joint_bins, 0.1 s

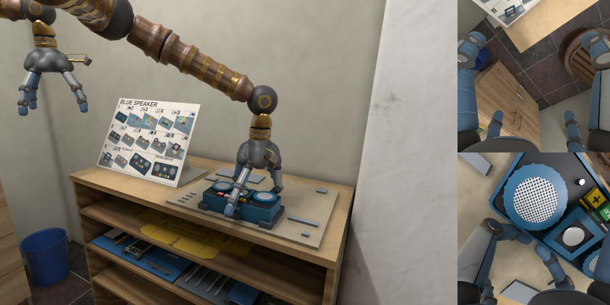R joints -30 91 118 100 92 64 36, 635 -377 20, -5 1 -100, 28 96 0, 12, tips 0 -15 164, 146 0 157, 0 16 165, -146 0 158. L joints 61 99 -91 116 -83 85 -35, 609 297 262, 0 0 -100, 0 -100 0, 195, tips 0 110 179, 110 0 179, 0 -110 179, -110 0 179. Torso joints 412. Camera -52 -509 373, 91 29 -29, 30 -95 1

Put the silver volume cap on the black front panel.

128 128 128 129 128 128 127 0 128 128 128 126 128 130 128 128 128 130 128 130 128 128 128 128 128 128 128 255 128 128 128 128 128 128 128 128 128 128 128 128 128
